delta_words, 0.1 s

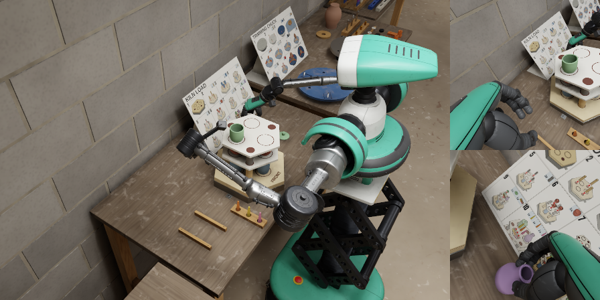R 113 1245 1523, 0 100 -1, -100 0 8, 21, tips 15 26 125, 24 60 126, 6 63 126, -10 41 66, -21 39 60. L -72 937 961, 32 94 13, 43 -2 -90, 25, tips 15 -27 125, 24 -67 125, 7 -67 125, -10 -40 66, -21 -40 59. Base. Camera 1322, -1 68 73, 100 1 0

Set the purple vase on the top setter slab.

R right 0 close 15t500509498i499496498m500497498r500500498l500500498 L right 0 close 1t500500500i500499500m500499500r500500500l500500499 B500500500
